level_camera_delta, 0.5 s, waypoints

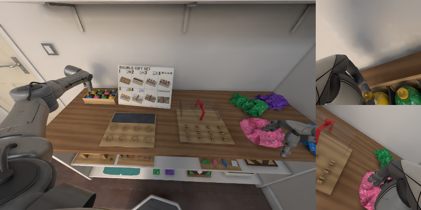R 491 414 230, 0 100 0, 24 0 97, 104, tips 9 -10 133, 25 112 135, 6 113 135, -11 113 131. L -562 502 747, 0 100 0, 35 0 -94, 3, tips 17 -36 122, 19 -64 123, 7 -47 71, -11 -44 63. Base. Head 14 42. Camera 1373, 0 67 74, 100 0 0

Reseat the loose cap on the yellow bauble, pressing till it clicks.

R500500500t500500500i500500500r500500500 L495489491500501500497t500494498i501507497m500499498r500497498 B500500500
